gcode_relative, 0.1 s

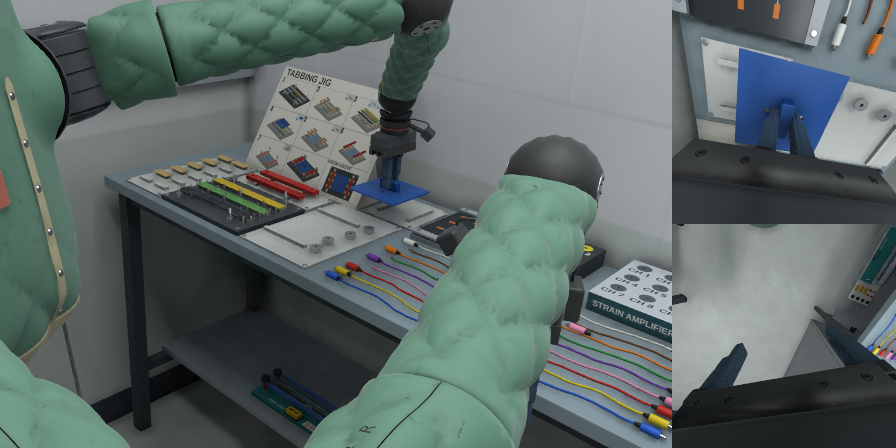R 721 -9 1072, 0 0 -100, 0 100 0, 110. L 484 949 920, 0 1 -100, -55 -83 -1, 15. Base. Camera 636 -672 1500, -15 91 -39, 98 19 5

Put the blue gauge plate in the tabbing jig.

T1 G91 G1 X0.0 Y0.7 Z0.0
T2 G91 G1 X-20.9 Y-10.3 Z-0.5 A0.0 B0.0 C0.0 S9.1
